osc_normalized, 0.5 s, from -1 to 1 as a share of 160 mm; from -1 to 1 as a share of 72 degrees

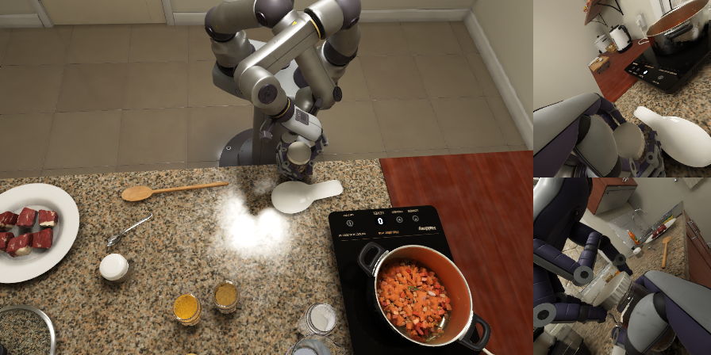R 528 163 66, 82 54 -19, 55 -84 -1, 15, tips 14 28 134, 24 65 135, 6 55 135, -13 67 132. L 495 146 125, 0 0 -100, 16 -99 0, 56, tips 16 -13 137, 26 -86 138, 6 -84 138, -11 -28 70. Camera 1029 120 945, -47 -5 -88, -21 98 6

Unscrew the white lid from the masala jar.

[0.001, -0.010, -0.003, 0.002, 0.000, -0.031, 0.99, 0.008, 0.004, -0.002, 0.000, 0.000, 0.000, 0.000, 0.000, 0.000, 0.000, -0.015, -0.003, -0.006, 0.000, 0.039, 0.003, -0.001, 0.077, 0.23, 0.002, 0.002, 0.006, -0.005, 0.009, -0.005, 0.000, 0.000, 0.000, 0.000, 0.000, 0.000]
